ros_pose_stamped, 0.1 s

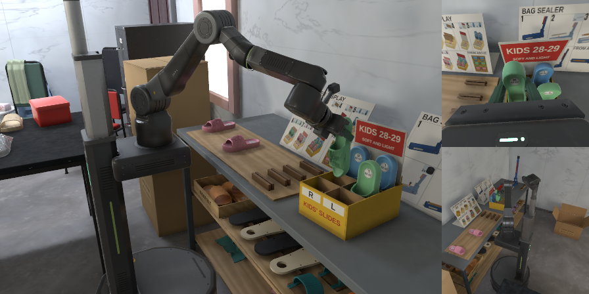R 500 -588 248, 79 13 -60, 17 -99 0, 41. Base. Camera -258 -1415 621, 37 86 -35, 91 -41 -4
pose: {position: {x: 0.4998, y: -0.5884, z: 0.2482}, orientation: {x: -0.891, y: -0.074, z: -0.447, w: 0.038}}
gripper: {position: 0.0409}
base: {forward: 0.0000, left: 0.0000, turn_left: 0.000}

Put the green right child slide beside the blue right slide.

pose: {position: {x: 0.5016, y: -0.5886, z: 0.2201}, orientation: {x: -0.890, y: -0.074, z: -0.449, w: 0.037}}
gripper: {position: 0.0365}
base: {forward: -0.0001, left: 0.0000, turn_left: 0.000}
